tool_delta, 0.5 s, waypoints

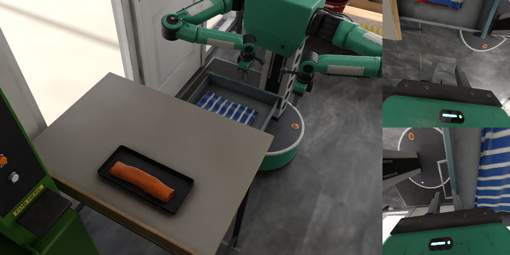R 282 1132 1373, 5 99 10, -48 11 -87, 28. L 477 1051 1101, -1 100 0, 50 0 86, 47. Base. Camera 1941, 0 75 66, 100 0 0

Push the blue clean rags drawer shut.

R514482527499501500500 L458488486501500500503 B500500500
